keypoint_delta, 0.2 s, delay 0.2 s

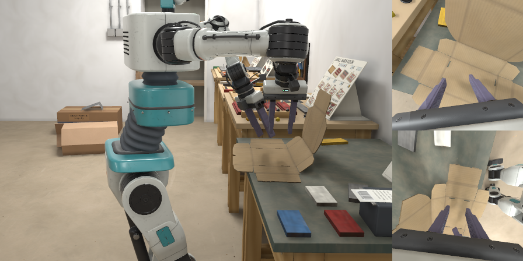R 276 304 1296, 2 95 31, -100 0 6, 49. L 262 368 1497, 45 89 2, 39 -18 -90, 70. Base. Camera 1225, 0 23 97, 100 0 0

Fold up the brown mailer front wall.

R504564563500476549509476552 L485506495499510524454512495 B500500500
